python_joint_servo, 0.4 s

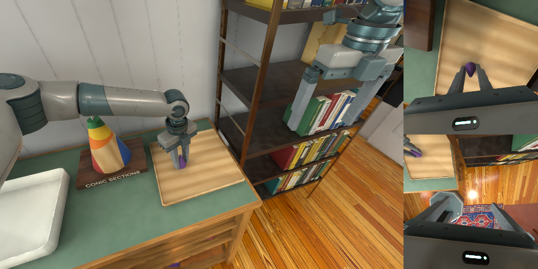R joints 121 63 -91 122 -64 105 -118, 466 -338 309, 0 -1 -100, 0 -100 1, 128. L joints 95 14 -107 92 93 -73 114, 623 0 25, 0 0 -100, 60 -80 0, 33. Torso joints 626. Base. Camera 165 -14 579, 73 -10 -67, -14 -99 0
right.servo_j([2.114, 1.102, -1.582, 2.134, -1.125, 1.827, -2.051])
right.gripper.move(0.128)
left.servo_j([1.655, 0.237, -1.871, 1.606, 1.619, -1.283, 1.991])
left.gripper.move(0.033)
torso.move(0.626)
base.move(0.000, 0.000, 0.000)

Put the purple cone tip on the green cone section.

right.servo_j([2.116, 1.101, -1.581, 2.133, -1.122, 1.829, -2.051])
left.servo_j([1.769, 0.302, -1.834, 1.644, 1.724, -1.352, 2.168])
left.gripper.move(0.030)
torso.move(0.624)
